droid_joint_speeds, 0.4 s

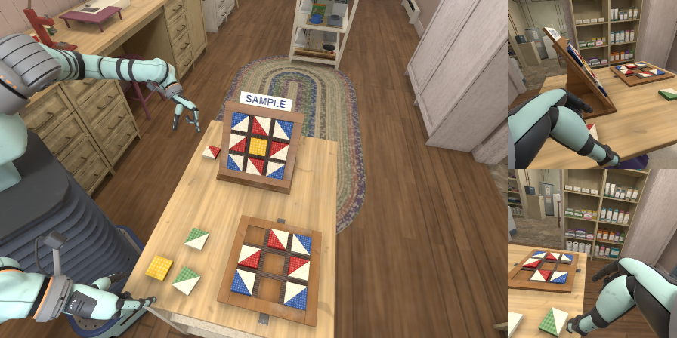R joints 60 13 -47 87 54 -72 92, 512 144 184, -9 58 -81, 99 17 1, 45, tips 13 0 105, 13 79 105, 6 36 62. L joints -53 27 51 118 114 -61 19, 153 521 129, 39 -49 -78, -79 -62 -1, 49, tips 13 3 105, 12 -79 107, 5 -37 62. Torso joints 283. Base. Camera 752 195 705, -42 48 -77, 73 69 3

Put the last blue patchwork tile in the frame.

[0.00, 0.00, 0.00, 0.01, 0.01, -0.01, 0.01, 0.44, 0.000, 0.000, 0.000, 0.000, 0.000, 0.000, 0.000, 0.000, 0.000, 0.32, 0.28, 0.08, -0.97, 0.44, -0.34, -0.52, 0.62, 0.002, -0.018, 0.000, 0.002, 0.017, 0.002, 0.000, 0.000, -0.002, -0.002, 0.000, 0.000, 0.000]
